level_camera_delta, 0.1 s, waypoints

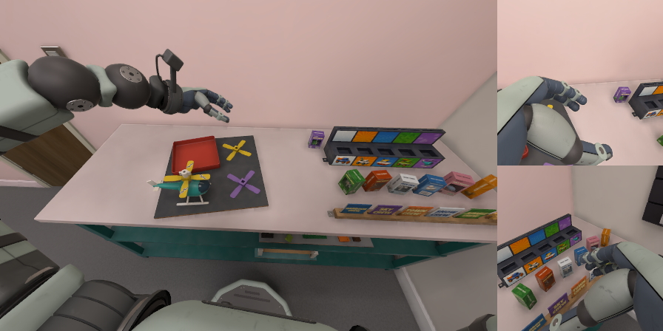R 430 218 114, -33 67 67, 93 10 36, 81, tips 13 -10 103, 18 89 104, 3 90 105, -11 90 102. L -57 227 373, 84 54 -8, 1 -15 -99, 55, tips 13 -5 105, 20 -73 106, 5 -74 105, -9 -34 55. Base. Head 8 49. Camera 592, 0 76 65, 100 0 0

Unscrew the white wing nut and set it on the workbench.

R478529535491484502500 L463521495502500520493t500494500i500504500m500504500r500500500 B500500500
